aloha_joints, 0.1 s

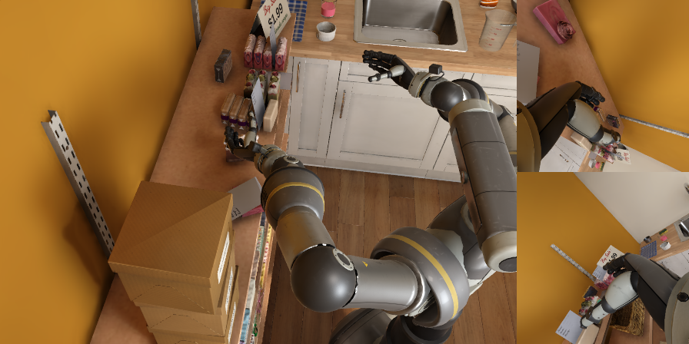R joints 60 47 -33 139 25 -76 141, 496 -111 177, 61 79 -1, 79 -61 -1, 81, tips 13 -10 103, 18 89 104, 3 90 105, -11 90 102, -24 88 86. L joints -1 135 5 131 29 -30 -112, 529 263 172, 86 -46 20, -45 -52 73, 61, tips 13 -5 105, 18 -78 106, 3 -81 105, -10 -81 102, -23 -82 89. Torso joints 392. Camera -133 701 971, 51 -37 -78, -60 -80 0
[-0.010, 2.359, 0.095, 2.279, 0.510, -0.520, -1.950, 0.76, 0.013, -0.005, 0.105, 0.018, -0.078, 0.106, 0.003, -0.081, 0.105, -0.010, -0.081, 0.102, -0.023, -0.082, 0.089, 1.045, 0.825, -0.570, 2.433, 0.441, -1.318, 2.468, 1.00, 0.013, -0.010, 0.103, 0.018, 0.089, 0.104, 0.003, 0.090, 0.105, -0.011, 0.090, 0.102, -0.024, 0.088, 0.086, 0.392]

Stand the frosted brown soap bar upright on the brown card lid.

[-0.072, 2.344, 0.222, 2.287, 0.665, -0.632, -1.831, 0.88, 0.013, 0.003, 0.105, 0.018, -0.081, 0.105, 0.003, -0.082, 0.105, -0.010, -0.082, 0.102, -0.024, -0.082, 0.089, 1.044, 0.827, -0.568, 2.434, 0.443, -1.316, 2.468, 1.00, 0.013, -0.010, 0.103, 0.018, 0.089, 0.104, 0.003, 0.090, 0.105, -0.011, 0.090, 0.102, -0.024, 0.088, 0.086, 0.392]
